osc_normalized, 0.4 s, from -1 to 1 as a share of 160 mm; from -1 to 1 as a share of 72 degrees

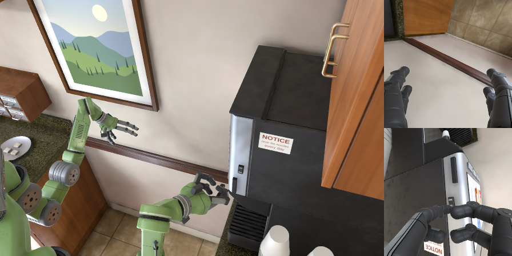R 598 -317 1490, 93 4 -37, -2 100 5, 0, tips 0 0 147, 18 11 108, -18 11 108, -18 -11 108. L 582 384 1192, 43 -22 -87, -63 62 -47, 126, tips 18 74 147, 18 -74 147, -18 -74 147, -18 74 147. Camera 227 -719 2267, 42 59 -69, 78 -62 -6

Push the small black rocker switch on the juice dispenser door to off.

[0.020, -0.034, 0.052, -0.032, -0.020, 0.012, 1.00, 0.000, 0.000, 0.000, 0.000, 0.000, 0.000, 0.000, 0.000, 0.000, 0.000, 0.000, 0.000, -0.004, 0.001, 0.001, 0.000, -0.002, 0.002, -1.00, 0.000, 0.000, 0.000, 0.000, 0.000, 0.000, 0.000, 0.000, 0.000, 0.000, 0.000, 0.000]
